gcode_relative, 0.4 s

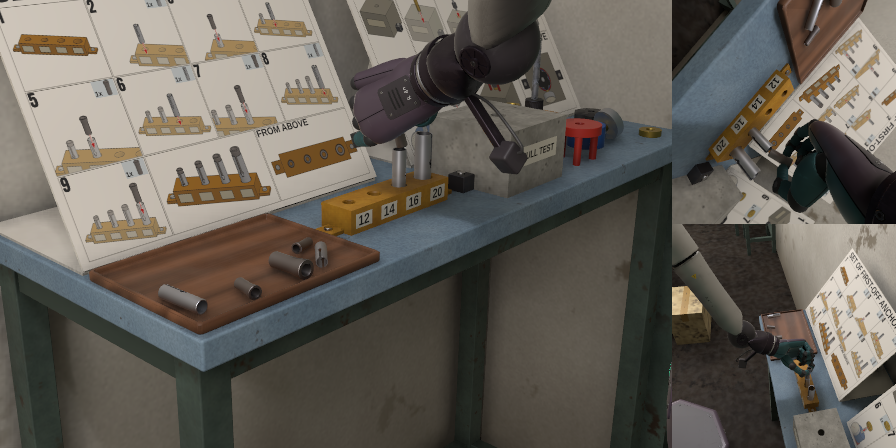R 533 -310 98, 37 -88 -30, 78 47 -40, 3, tips 18 34 106, 18 58 108, 7 45 62, -10 43 56, -22 42 51. Camera 87 649 364, 45 -82 -34, -88 -48 0

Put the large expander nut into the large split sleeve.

G91 G1 X2.8 Y2.1 Z-2.7 A1.1 B-1.6 C0.0 S0.0
